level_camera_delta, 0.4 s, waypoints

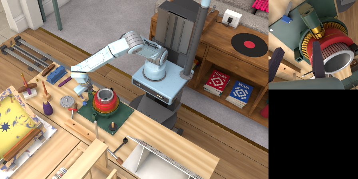R -208 1275 1034, 22 96 16, 73 -27 63, 60. Base. Camera 1423, 3 77 63, 100 -4 0

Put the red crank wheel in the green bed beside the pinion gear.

R438512462512555490509 B500500500
